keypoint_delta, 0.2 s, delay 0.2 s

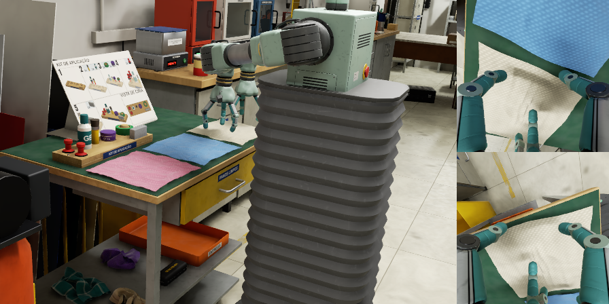R 100 532 2133, 0 100 4, 19 4 -98, 95, tips 0 -56 146, 48 28 146, -48 28 147. L 4 531 1964, -3 100 -2, -92 -3 -38, 96, tips 0 56 147, 48 -28 147, -49 -28 147. Base. Camera 1382, 2 31 95, 100 -6 0

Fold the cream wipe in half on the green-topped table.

R501502494469501482530498513t500500500i500500500m500500500 L504505501494500535510498468t500499500i500500500m500500500 B500500500
